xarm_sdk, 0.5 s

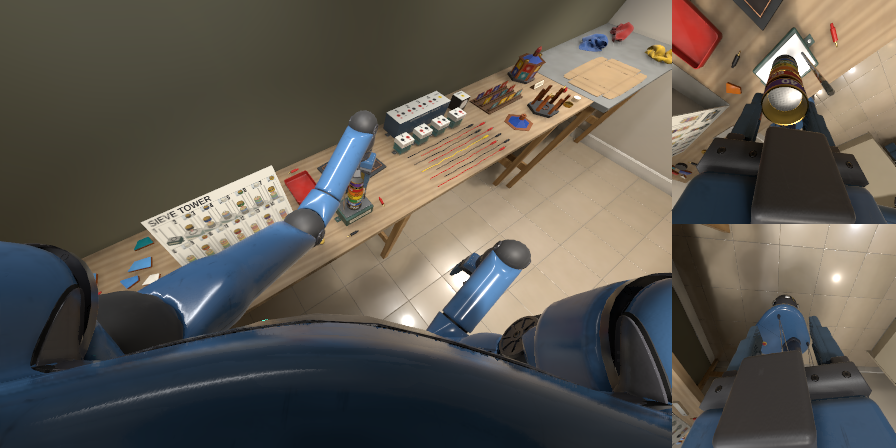R 316 -416 99, 0 0 -100, -65 -76 0, 69. L 619 -45 219, 0 0 -100, -29 -96 0, 58. Base. Camera 96 3 840, 48 2 -87, 5 -100 0
right.set_servo_cartesian([316.2, -415.6, 98.6, 179.9, 0.1, -40.2])
right.set_gripper_position(621)
left.set_servo_cartesian([619.3, -44.8, 219.0, -180.0, -0.3, -16.8])
left.set_gripper_position(524)
base.move(0.0, 0.0, 0.0)

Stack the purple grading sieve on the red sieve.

right.set_servo_cartesian([316.2, -415.6, 98.7, 179.9, 0.1, -40.2])
left.set_servo_cartesian([618.7, -44.9, 210.6, -180.0, -0.3, -16.8])
left.set_gripper_position(434)
